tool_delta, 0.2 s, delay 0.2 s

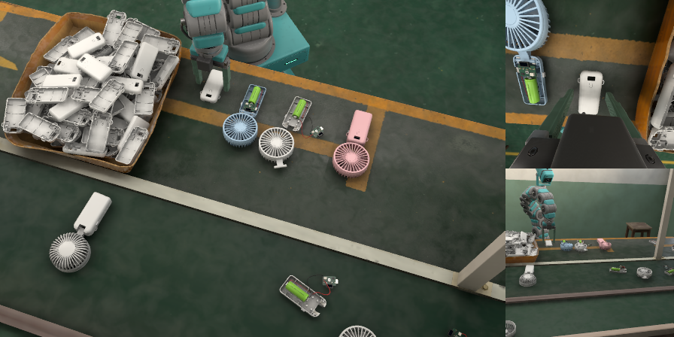R -108 1150 835, 0 100 0, -95 0 31, 62. Camera 1922, -1 89 46, 100 1 0

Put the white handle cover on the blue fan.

R500499510500500500500
